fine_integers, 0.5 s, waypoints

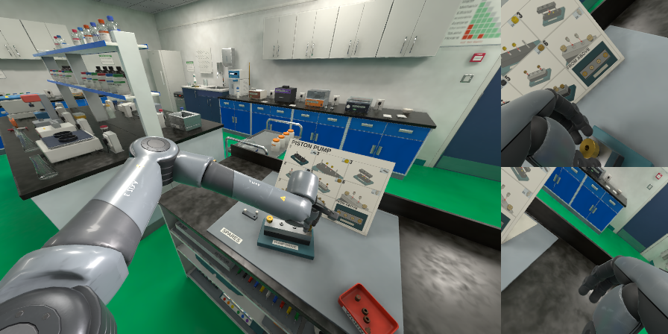R 489 -414 223, 0 1 -100, 97 -22 0, 56, tips 17 11 124, 27 83 125, 6 83 124, -16 83 121. L 569 7 116, -11 3 -99, -94 31 11, 28, tips 17 -24 124, 26 -69 125, 6 -68 124, -13 -40 66. Base. Camera 133 37 585, 78 34 -52, 40 -92 0
48870,-41378,22283,-24501,-19543,-69,5587,1692,1061,12385,2681,8265,12479,560,8330,12426,-1585,8347,12133,56892,749,11581,17945,-24886,-1290,2816,1665,-2416,12359,2553,-6917,12501,560,-6849,12415,-1311,-4025,6649,0,0,0

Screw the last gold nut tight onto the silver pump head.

48869,-41447,22150,-24492,-19535,-79,5576,1702,1061,12389,2698,8245,12478,560,8313,12422,-1607,8377,12127,57108,1014,11201,27897,-12025,-609,2659,1671,-2572,12360,2549,-6713,12502,560,-6752,12463,-1325,-4009,6598,-4,-1,-1
